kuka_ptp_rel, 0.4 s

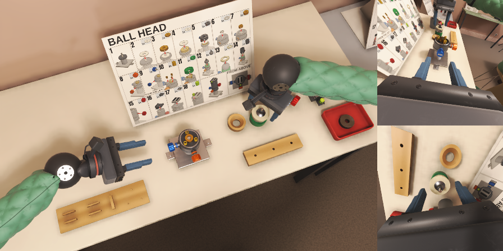R joints 90 56 -82 124 94 -96 -56, 631 -220 74, 0 0 -100, 82 57 0, 72. L joints 92 73 -96 132 142 -30 119, 577 148 107, 9 -93 -35, -100 -9 0, 45. Torso joints 469. Camera 295 99 950, 36 -10 -93, -26 -97 0

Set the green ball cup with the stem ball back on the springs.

R: PTP_REL {A1 -1.68, A2 0.24, A3 -2.65, A4 0.42, A5 -3.01, A6 2.84, A7 -0.04}
L: PTP_REL {A1 0.07, A2 0.00, A3 0.02, A4 0.00, A5 0.01, A6 -0.04, A7 0.07}
